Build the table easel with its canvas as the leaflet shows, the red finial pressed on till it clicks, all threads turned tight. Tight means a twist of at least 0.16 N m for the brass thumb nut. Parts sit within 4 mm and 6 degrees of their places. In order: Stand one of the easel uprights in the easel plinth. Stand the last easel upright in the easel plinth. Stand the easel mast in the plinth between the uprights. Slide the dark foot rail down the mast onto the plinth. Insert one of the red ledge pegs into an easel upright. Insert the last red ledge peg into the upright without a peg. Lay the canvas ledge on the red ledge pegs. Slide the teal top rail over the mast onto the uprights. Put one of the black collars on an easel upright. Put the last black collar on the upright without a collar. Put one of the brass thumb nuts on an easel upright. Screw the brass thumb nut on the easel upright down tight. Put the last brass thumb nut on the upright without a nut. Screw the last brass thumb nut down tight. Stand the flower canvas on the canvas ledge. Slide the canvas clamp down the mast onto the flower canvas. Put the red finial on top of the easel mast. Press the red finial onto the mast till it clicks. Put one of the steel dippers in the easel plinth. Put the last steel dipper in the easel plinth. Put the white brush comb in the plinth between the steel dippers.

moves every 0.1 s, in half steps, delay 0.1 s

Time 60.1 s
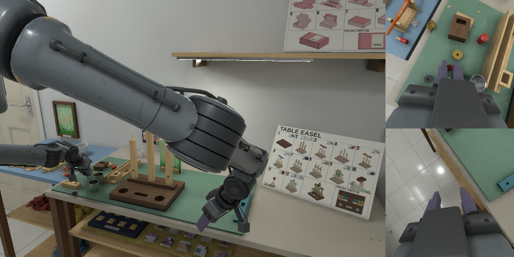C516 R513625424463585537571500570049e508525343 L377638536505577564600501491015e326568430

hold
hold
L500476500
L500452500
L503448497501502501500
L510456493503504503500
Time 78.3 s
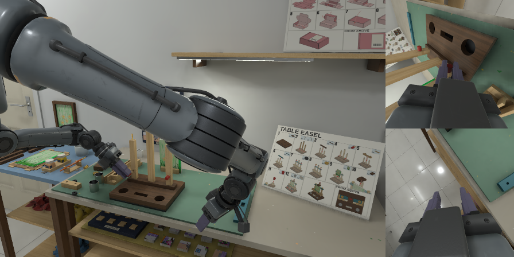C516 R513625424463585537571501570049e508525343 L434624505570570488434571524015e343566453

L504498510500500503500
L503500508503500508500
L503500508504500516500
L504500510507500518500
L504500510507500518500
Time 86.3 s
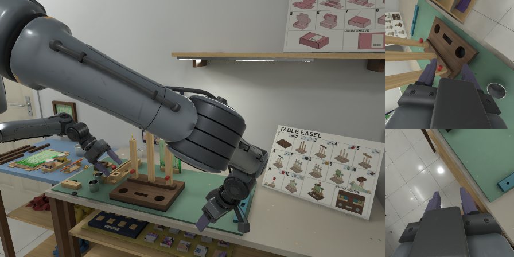C516 R513625424463585537571501570049e508525343 L421616502570570483428569488062e327562457

L498480555473480504500e500466565
L500478559475480506500e503462568
L498478558475480506500e505460565
L500482551476482504500e507464555
L500486540483486503500e507470541
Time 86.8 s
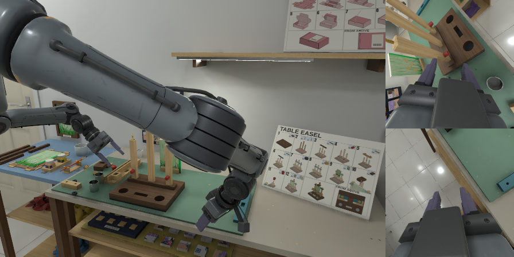C516 R513625424463585537571500570049e508525343 L421610516570568479431558457062e327553474

L498492521492492503500e504482521
L499498507
hold
hold
hold
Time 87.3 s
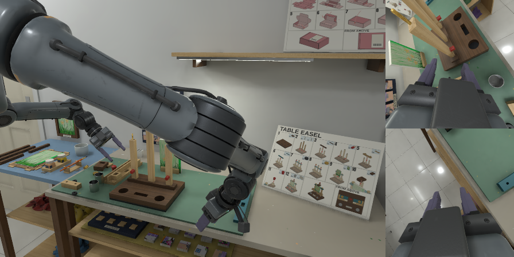C516 R513625424463585537571500570049e508525344 L421608521571567478433553448062e328549480

L503500500499500499500
L507502499494496500500e500496506
L513502499489492500500e499490513
L517504500484488501500e501486518
L520506503482486501500e501480521
L516508504476482501500e500474525
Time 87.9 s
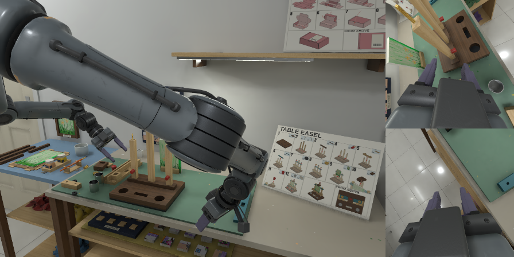C516 R513625424463585537571501570049e508525343 L423609521572566477436548440062e329547482

L508512509473480504500e498472527
L500516511472478506500e497470528
L489516514470476504500e494468525
L480516517472478506500e493466524
L472518520473480507500e493466524
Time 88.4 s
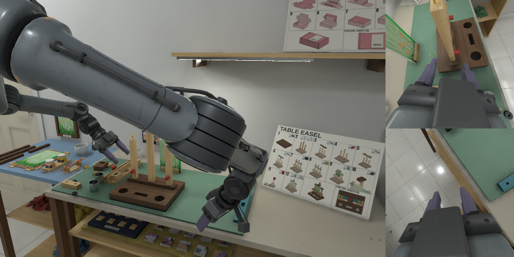C516 R513624424463585537571500570049e508525343 L425612524574562475449528419062e328539489

L465516521475480506500e490470521
L459512521477482506500e490472516
L460510520483484506500e489478514
L469506517487488504500e491482508
L476504510489492503500e496488507
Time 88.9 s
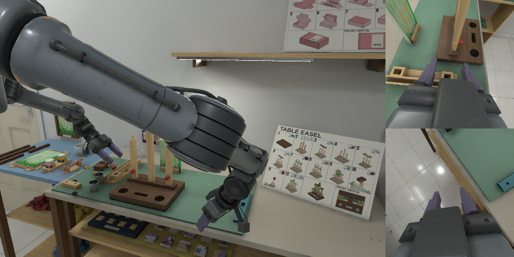C516 R513624424463585537571500570049e508525343 L415616529575560474464506407062e326531495

L487502504e496492504
L496502501
L500500500500500500500
hold
hold
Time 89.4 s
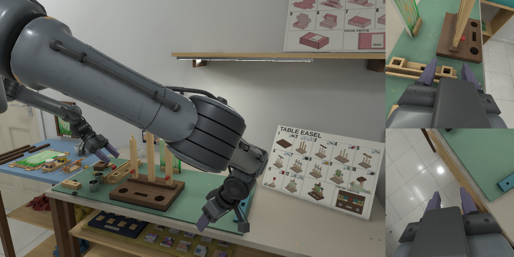C516 R513625424463585537571500570049e508525343 L412617531576560474467500406062e325529496

L504528499500502500500
L508556497
L517562494500502500500
L517558494
L517552494
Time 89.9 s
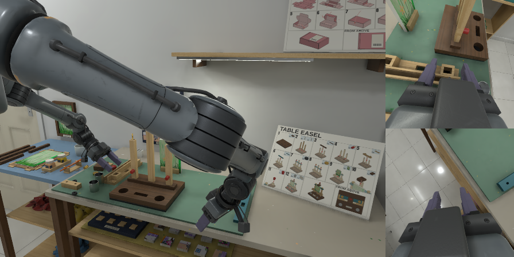C516 R513625424463585537571500570049e508525343 L414628530575560472466500406062e335533495

L517544494
L511524497
hold
hold
L499500501500502500460
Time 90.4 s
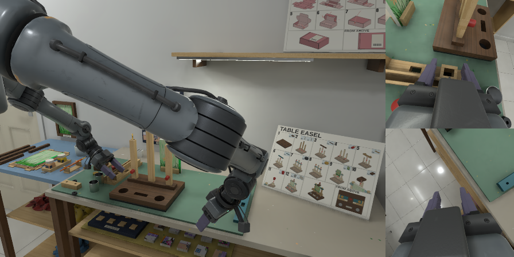C516 R513625424463585537571500570049e508525343 L417635529575560473466500406062e348538493

L501502499500502500460
L503500500500500500460
hold
hold
L501500499500500500460
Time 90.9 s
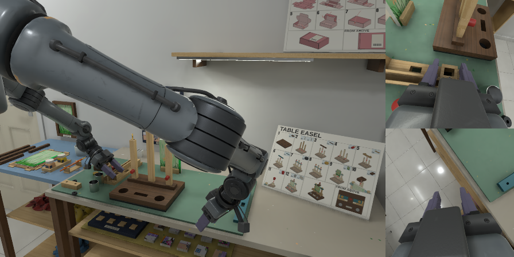C516 R513625424463585537571501570049e508525343 L417636529575560472465500406045e348538493

L501500499500500500460
hold
L500500500
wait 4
L501476499
L503452497
